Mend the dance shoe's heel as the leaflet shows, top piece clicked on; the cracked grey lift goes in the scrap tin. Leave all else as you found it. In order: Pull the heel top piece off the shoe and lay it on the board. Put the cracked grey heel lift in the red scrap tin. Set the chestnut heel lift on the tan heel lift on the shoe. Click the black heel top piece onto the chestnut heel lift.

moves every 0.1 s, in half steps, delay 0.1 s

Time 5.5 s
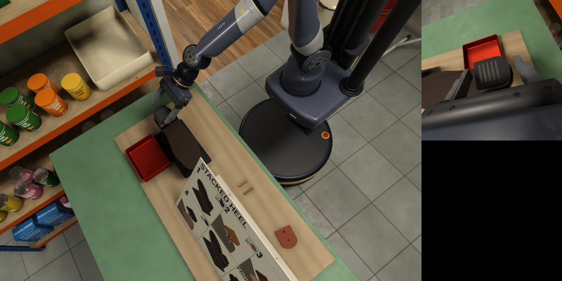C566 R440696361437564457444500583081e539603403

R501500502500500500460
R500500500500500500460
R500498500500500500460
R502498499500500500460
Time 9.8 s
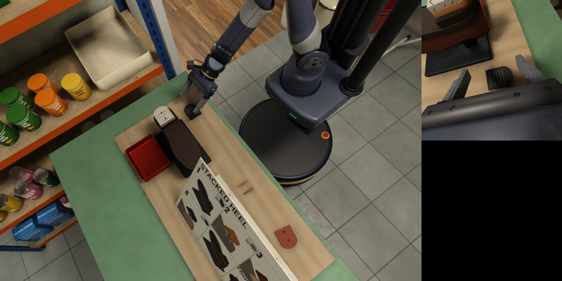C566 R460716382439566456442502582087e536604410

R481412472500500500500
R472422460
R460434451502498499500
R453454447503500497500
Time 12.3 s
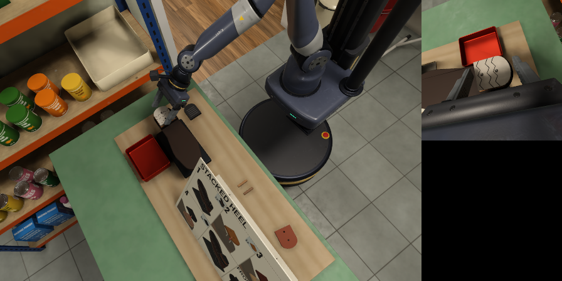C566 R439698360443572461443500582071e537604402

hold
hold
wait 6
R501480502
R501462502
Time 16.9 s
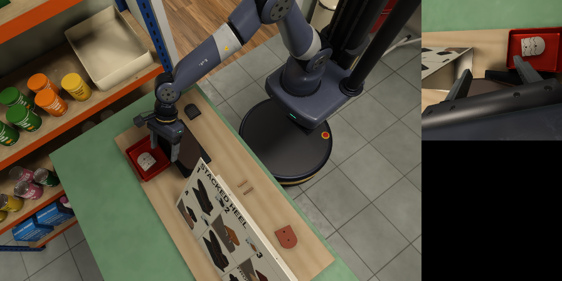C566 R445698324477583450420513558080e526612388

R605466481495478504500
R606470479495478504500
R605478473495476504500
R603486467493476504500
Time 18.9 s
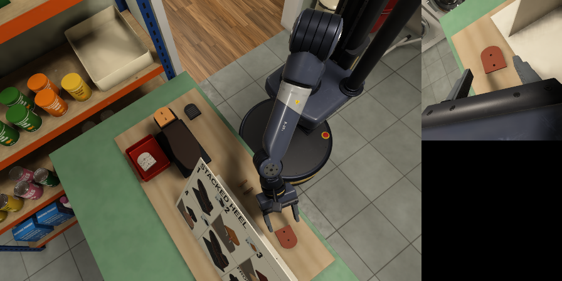C566 R540722269525573437406502465077e549616360

R511512486
hold
hold
hold
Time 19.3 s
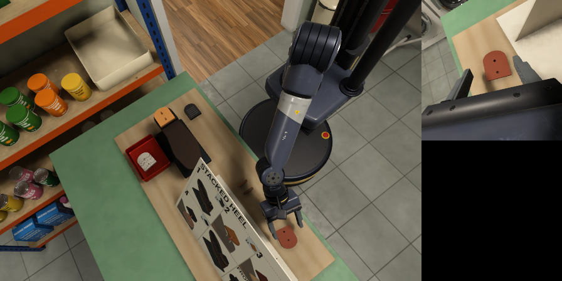C566 R542725266527572436408500462077e548620356

hold
hold
R499498504
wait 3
R502510493498500501497
R502522485498498501494
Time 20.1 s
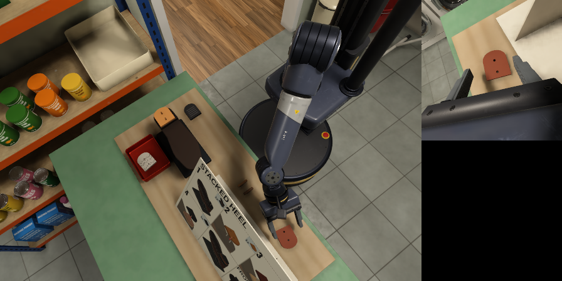C566 R542725266527572436408500462077e548620356

R503532480
R503534482
R502528491
R499518498
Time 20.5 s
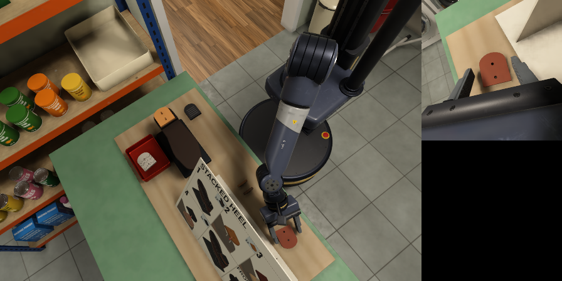C566 R543731262527572436408500461071e547625350

hold
hold
R499498502
R499498502500500500460
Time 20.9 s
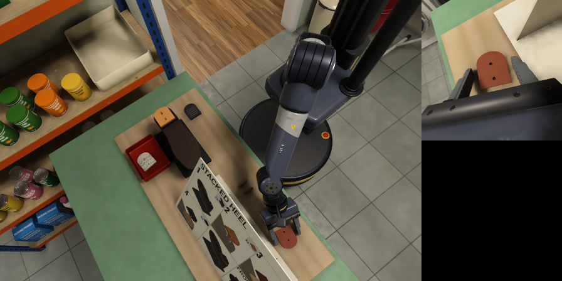C566 R543734262527572436408500461071e547627349

R499498502500500500460
R501498502500500500460
R501498502500500500468
hold
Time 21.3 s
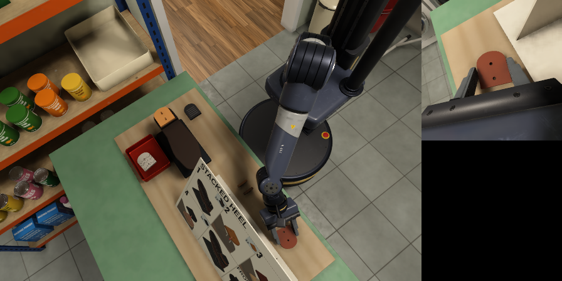C566 R543734262527572436408500461056e547627349

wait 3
R499476504
R498454509498504501500
R492436521496514499500
R485428534492524500500
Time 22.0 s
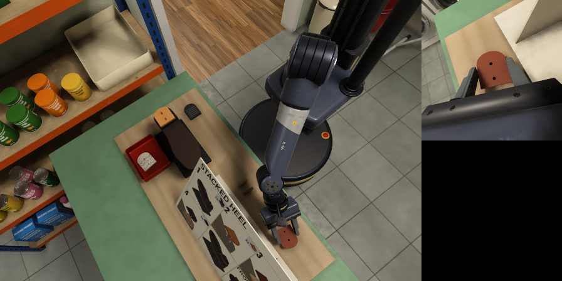C566 R543730262526572436407500462055e548624351

R480428544492530500500
R479434550492532500500
R477438555492534500500
R475438555494536502500
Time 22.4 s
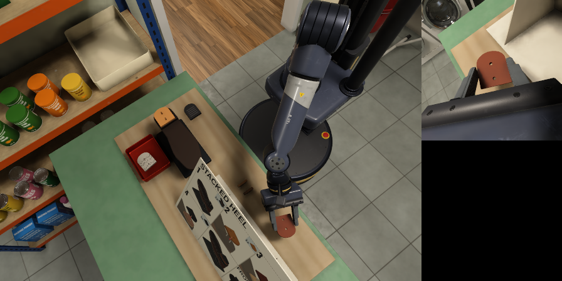C566 R539715271512568427402498482055e553612365

R477438555494538502500
R477438555492538502500
R477440555493536504500
R477438557495536504500
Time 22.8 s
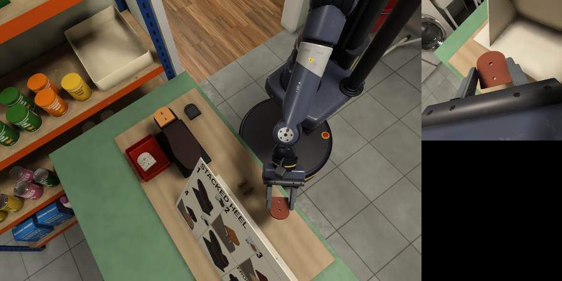C566 R534703281493564424400497507055e560603382

R477440557496538501500
R475442555496538501500
R474444554498536501500
R474444554500536500500
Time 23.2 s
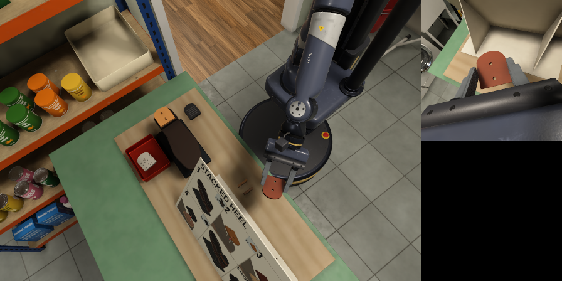C566 R528689295468561427408496538055e567598398

R474448552501536498500
R472450552503536495500
R471458550505534494500
R468460547505532494500
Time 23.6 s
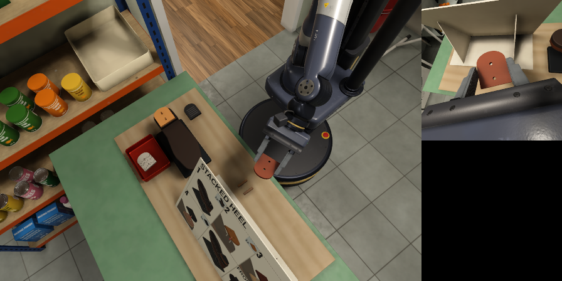C566 R523678305452562437419497559055e571597412

R465464544502532493500
R465470544502532493500
R465472544503532495500
R464476542503534495500
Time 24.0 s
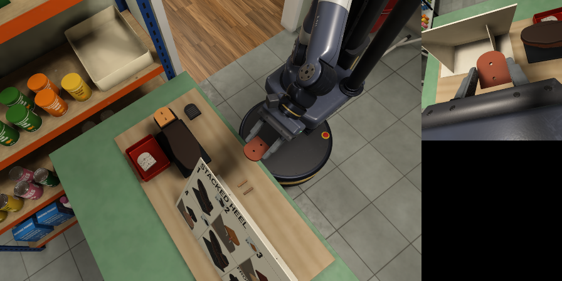C566 R516670317441566454438499579055e573597418

R461482539503532495500
R459486539503532495500
R461492539501534496500
R460494535501534496500
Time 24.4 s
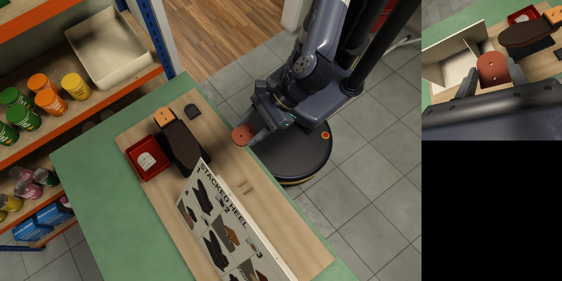C566 R508666326435570471459500591055e573597418

R458498533501534498500
R457504532501534498500
R457508530499534498500
R457510530499534498500
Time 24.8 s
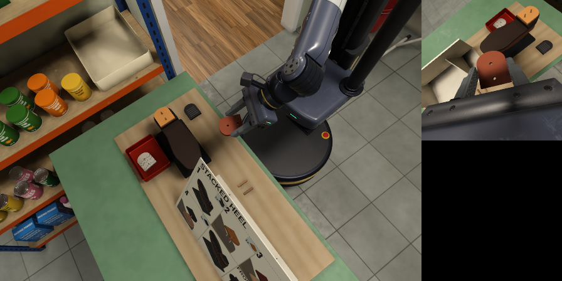C566 R499665333431572489484500599055e571597413

R456514528500536500500
R454520526502536499500
R452524522502534499500
R454526520500534500500
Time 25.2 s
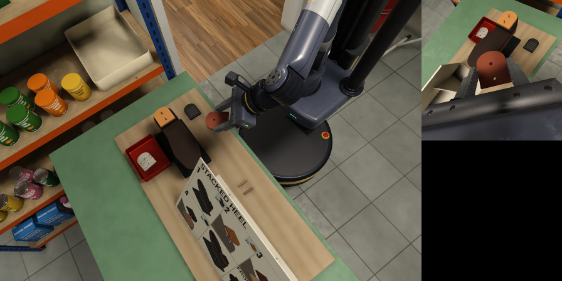C566 R491668338431572505508501600055e567597404

R454528520500534500500
R454530520502534499500
R454530520500534500500
R454530520500534500500
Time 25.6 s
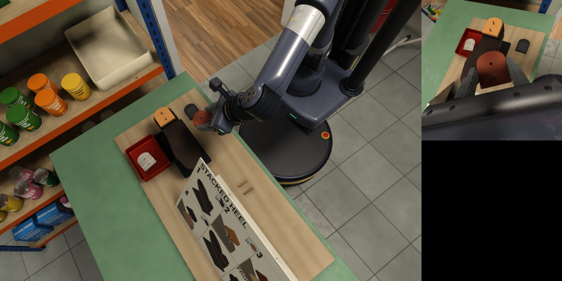C566 R479675343436573526537499593055e559600393

R454530520500534500500
R454530520500534500500
R454530520500536500500
R458530519501534502500
